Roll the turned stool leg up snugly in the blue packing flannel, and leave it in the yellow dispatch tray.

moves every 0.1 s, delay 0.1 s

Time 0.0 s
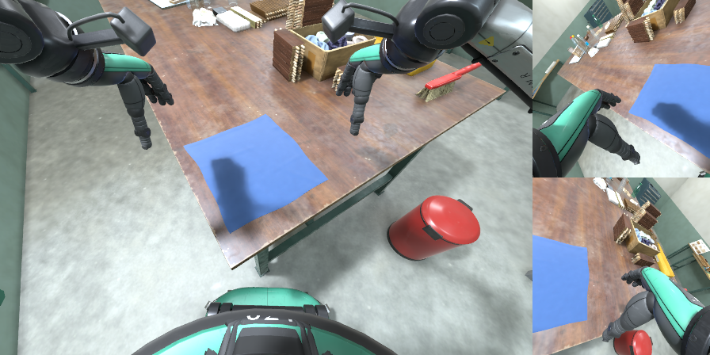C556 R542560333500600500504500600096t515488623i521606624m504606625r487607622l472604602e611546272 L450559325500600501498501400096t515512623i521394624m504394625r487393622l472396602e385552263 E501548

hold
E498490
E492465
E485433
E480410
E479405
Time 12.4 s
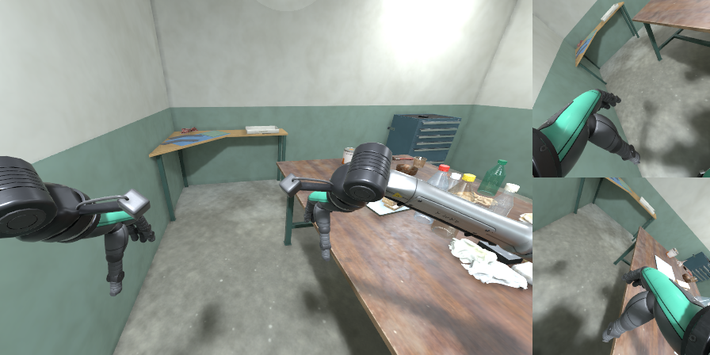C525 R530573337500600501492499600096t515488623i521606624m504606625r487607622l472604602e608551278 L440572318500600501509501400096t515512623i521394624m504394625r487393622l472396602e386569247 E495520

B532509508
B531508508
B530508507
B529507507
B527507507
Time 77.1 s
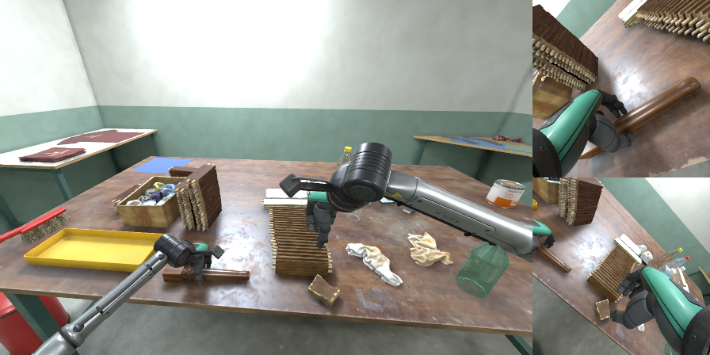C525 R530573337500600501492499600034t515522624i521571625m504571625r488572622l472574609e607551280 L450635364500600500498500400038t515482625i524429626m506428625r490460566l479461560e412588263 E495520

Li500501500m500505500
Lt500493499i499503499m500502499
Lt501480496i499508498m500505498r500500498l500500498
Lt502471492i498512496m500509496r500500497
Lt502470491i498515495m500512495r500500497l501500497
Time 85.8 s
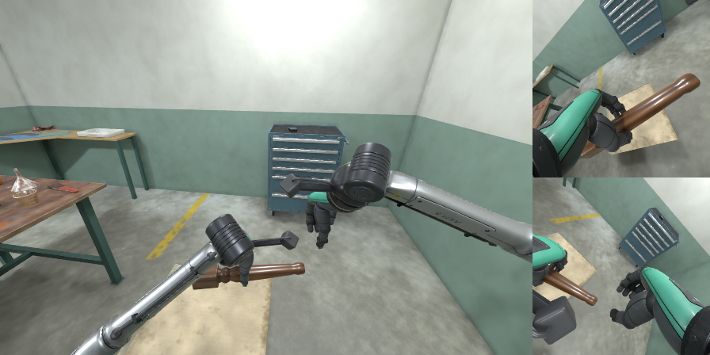C525 R530573337500600500492500600034t515522624i521571625m504571625r488572622l472574609e607551280 L488603337499600500510500400029t516478624i524434625m506433625r490457556l478458551e424589269 E495520

B471468454
B472469456
B474471457
B475473459
B476474462
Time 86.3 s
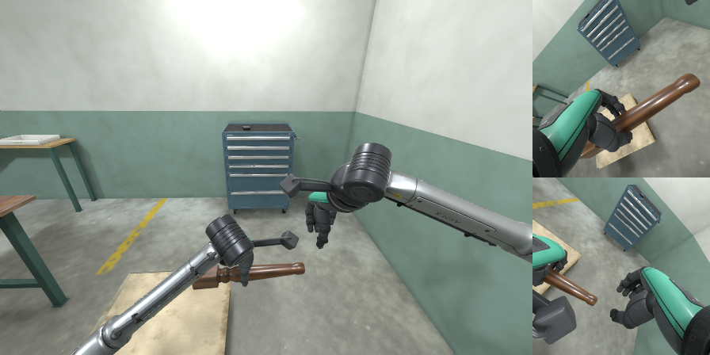C525 R530573337500600501492499600034t515522624i521571625m504571625r488572622l472574609e607551280 L487603337499600500510500400029t516478624i524434625m506433625r490457556l478458551e424589269 E495520

B478476465
B480478467
B481479470
B483481472
B485483475
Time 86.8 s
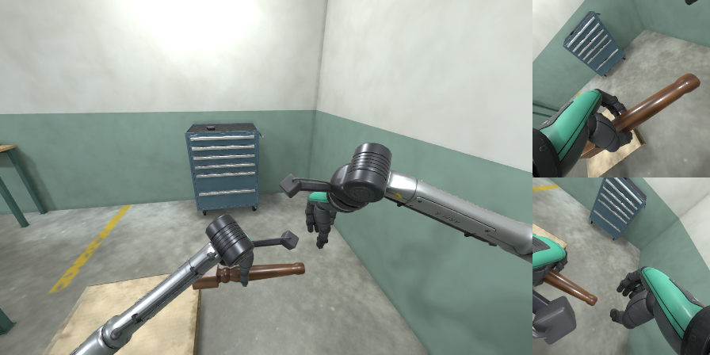C525 R530573337500600501492499600034t515522624i521571625m504571625r488572622l472574609e607551280 L488603337499600500510500400029t516478624i524434625m506433625r490457556l478458551e424589269 E495520

B487484477
B488486480
B490489483
B491491486
B493492489
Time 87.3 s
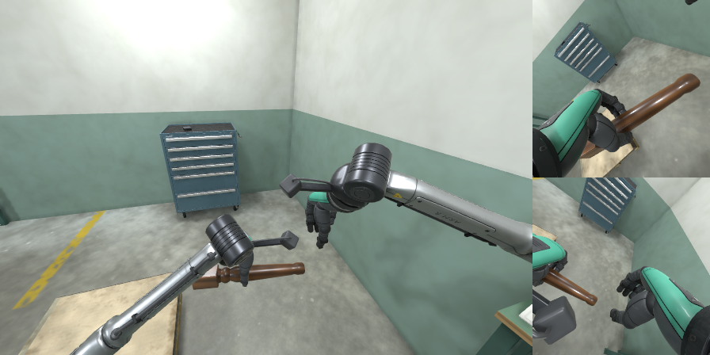C524 R530573337500600501492499600034t515522624i521571625m504571625r488572622l472574609e606551280 L487603337499600500510500400029t516478624i524434625m506433625r490457556l478458551e424589269 E495520

B495494492
B497496495
hold
B501500500
B502500500
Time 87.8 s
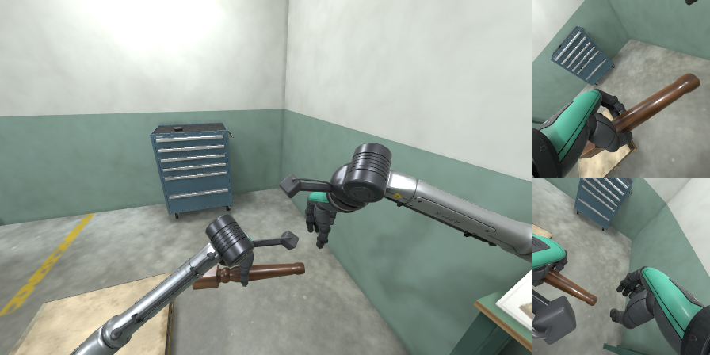C524 R530573337500600501492499600034t515522624i521571625m504571625r488572622l472574609e607551280 L487603337499600500510500400029t516478624i524434625m506433625r490457556l478458551e424589269 E495520

B503500500
B505500501
B507500501
B508500501
B509500501
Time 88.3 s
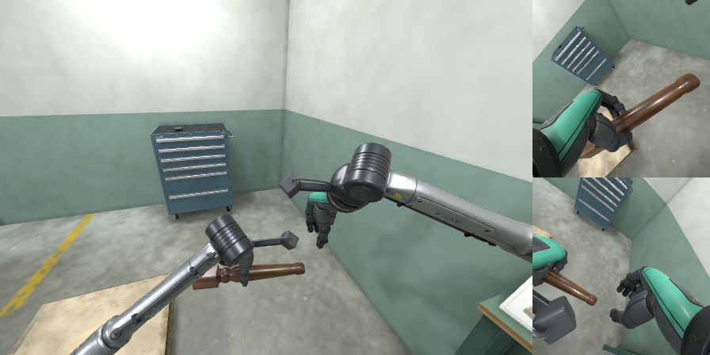C524 R530573337500600501492499600034t515522624i521571625m504571625r488572622l472574609e607551280 L488603337500600500510500400029t516478624i524434625m506433625r490457556l478458551e424589270 E495520

B511500501
B513500501
B514500501
B515500502
B517500502
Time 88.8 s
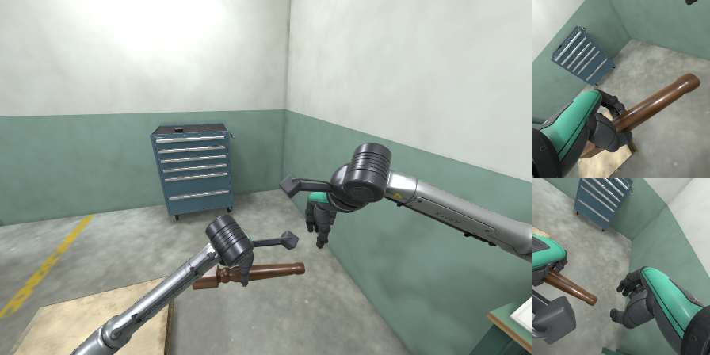C524 R530573337500600501492499600034t515522624i521571625m504571625r488572622l472574609e607551280 L488603337500600500510500400029t516478624i524434625m506433625r490457556l478458551e424589269 E495520

B518500502
B519500502
B521500502
B523500502
B523500502
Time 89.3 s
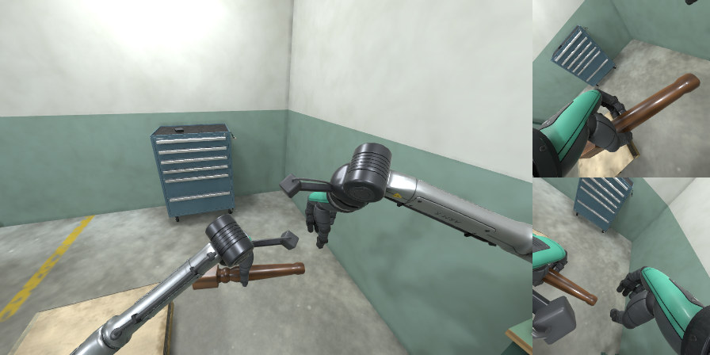C524 R530573337500600501492499600034t515522624i521571625m504571625r488572622l472574609e607551280 L488603337500600500510500400029t516478624i524434625m506433625r490457556l478458551e424589270 E495520

B524500502
B526500503
B528500503
B529500503
B530500503
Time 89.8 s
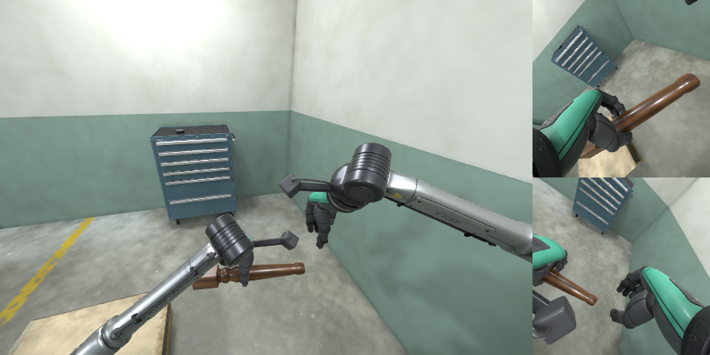C524 R530573337500600501492499600034t515522624i521571625m504571625r488572622l472574609e607551280 L488603337500600500510500400029t516478624i524434625m506433625r490457556l478458551e424589270 E495520

B531500503
B532500503
B532500503
B533500503
B535500503
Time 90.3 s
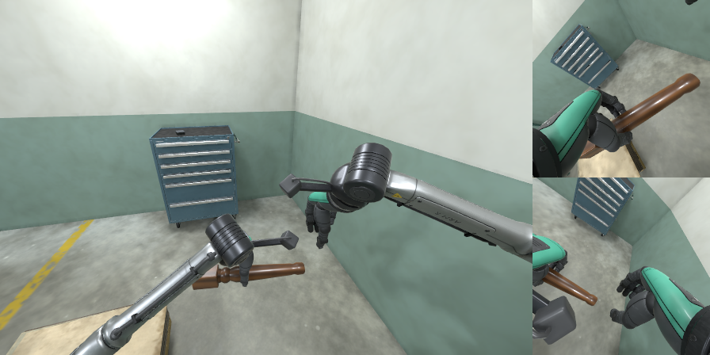C525 R530573337500600501492499600034t515522624i521571625m504571625r488572622l472574609e607551280 L488603337500600500510500400029t516478624i524434625m506433625r490457556l478458551e424589269 E495520

B536500503
B537500504
B538500504
B539499504
B539499504
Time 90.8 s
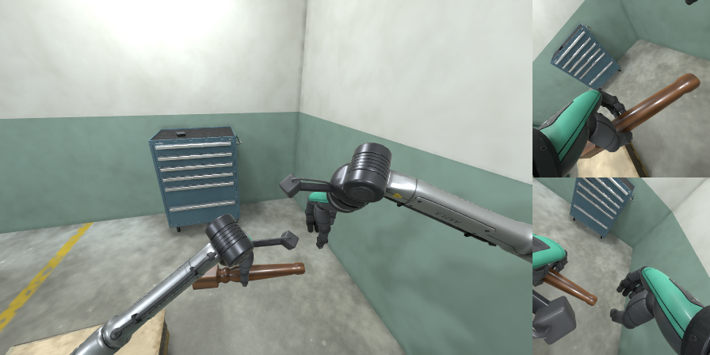C524 R530573337500600501492499600034t515522624i521571625m504571625r488572622l472574609e607551280 L488603337500600500510500400029t516478624i524434625m506433625r490457556l478458551e424589269 E495520

B540500504
B541500504
B542500504
B542500504
B542500504
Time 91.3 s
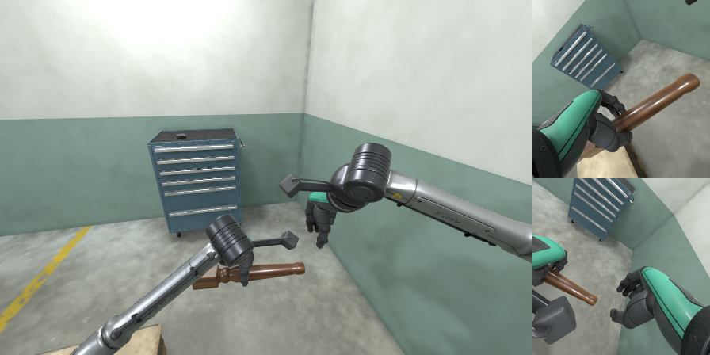C524 R530573337500600501492499600034t515522624i521571625m504571625r488572622l472574609e607551280 L488603337500600500510500400029t516478624i524434625m506433625r490457556l478458551e424589269 E495520

B543500504
B544500504
B544500504
B544500504
B545500505
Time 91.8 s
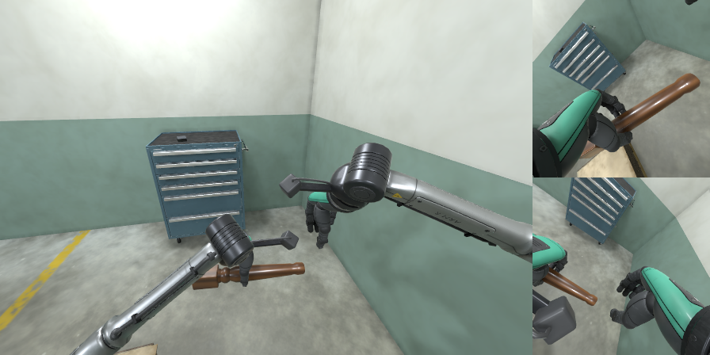C525 R530573337500600501492499600034t515522624i521571625m504571625r488572622l472574609e607551280 L488603337500600500510500400029t516478624i524434625m506433625r490457556l478458551e424589269 E495520

B545500505
B545500504
B545500504
B546500505
B546500505
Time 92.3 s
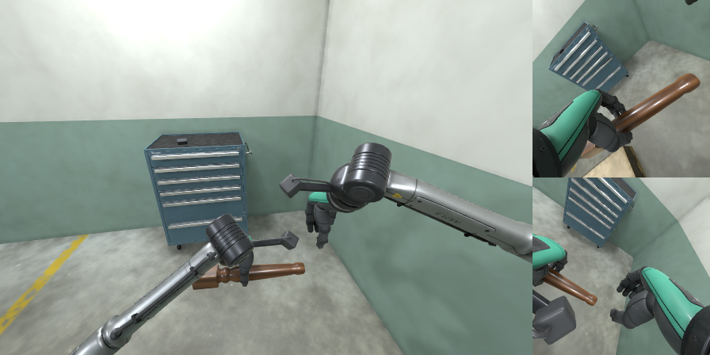C525 R530573337500600501492499600034t515522624i521571625m504571625r488572622l472574609e607551280 L488603337500600500510500400029t516478624i524434625m506433625r490457556l478458551e424589269 E495520

B546500504
B545500504
B545500504
B545500505
Lt501472491 B545500505
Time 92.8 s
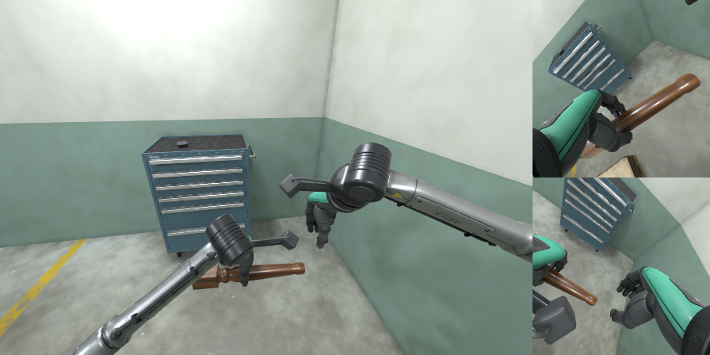C525 R530573337500600501492499600034t515522624i521571625m504571625r488572622l472574609e607551280 L488603337500600500510500400029t516478624i524434625m506433625r490457556l478458551e424589269 E495520

B545500504
B545500504
B545500504
B544500504
B543500504
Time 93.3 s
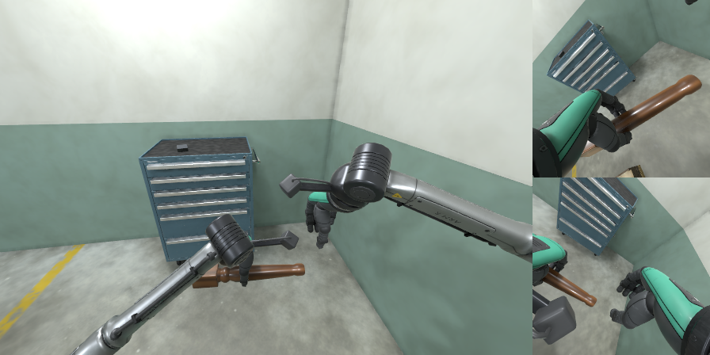C525 R530573337500600501492499600034t515522624i521571625m504571625r488572622l472574609e607551280 L488603337500600500510500400029t514478624i524434625m506433625r490457556l478458551e424589269 E495520

B543500505
B543500505
B542500504
B541500504
Lt503472491 B541500504
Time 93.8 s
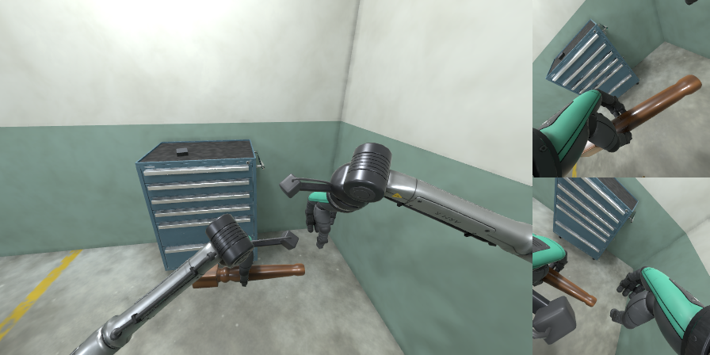C525 R530573337500600501492499600034t515522624i521571625m504571625r488572622l472574609e607551280 L488603337500600500510500400029t514478624i524434625m506433625r490457556l478458551e424589269 E495520

B540500504
B539500504
B539499503
B538499503
B537500504
